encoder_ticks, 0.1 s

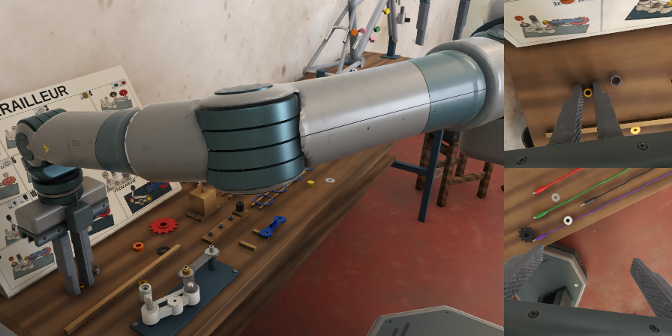R joints 111 95 -82 130 -72 113 -107, 326 -500 1009, 0 0 -100, -56 -83 0, 128. L joints 96 71 -110 75 95 -77 3, 569 651 794, 0 1 -100, 0 -100 -1, 16. Torso joints 609. Base. Camera -7 1002 1323, 49 -74 -46, -83 -55 0
3309,3125,1119,3528,1232,3331,835,128,3135,2860,802,2906,3129,1177,2084,16,609,0,0,2048

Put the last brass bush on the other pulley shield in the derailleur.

3309,3125,1119,3528,1232,3331,835,128,3135,2860,802,2906,3130,1177,2083,9,609,0,0,2048
